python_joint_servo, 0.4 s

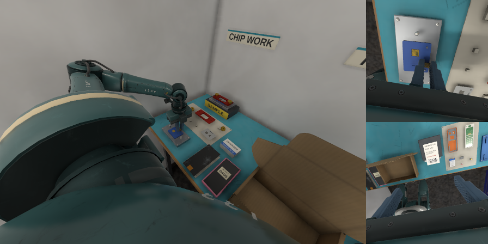R joints 156 47 -126 100 -47 101 -136, 371 -256 406, 0 0 -100, 0 -100 0, 110. L joints 91 89 -110 117 -99 73 -69, 335 418 40, 0 0 -100, 99 -13 0, 12. Torso joints 370. Base. Head 52 44. Camera 80 65 501, 45 57 -69, 79 -62 0
right.servo_j([2.728, 0.826, -2.193, 1.751, -0.822, 1.768, -2.382])
right.gripper.move(0.110)
left.servo_j([1.591, 1.554, -1.917, 2.036, -1.728, 1.278, -1.199])
left.gripper.move(0.012)
torso.move(0.370)
base.move(0.000, 0.000, 0.000)
head.move(0.906, 0.761)

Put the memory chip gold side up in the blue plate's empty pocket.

left.servo_j([1.567, 1.620, -1.919, 2.113, -1.759, 1.278, -1.057])
left.gripper.move(0.010)
head.move(0.904, 0.761)
